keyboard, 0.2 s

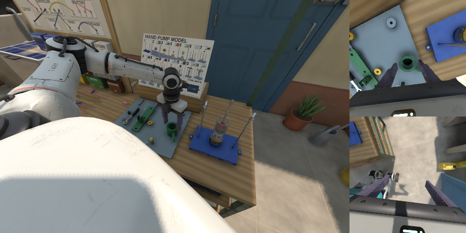R 459 183 -159, 0 100 0, 71 0 -70, 128. L -13 478 409, 0 100 0, 80 0 -60, 74. Base. Head 45 46. Camera 551, 0 71 70, 100 0 0

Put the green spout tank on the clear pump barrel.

L> f13
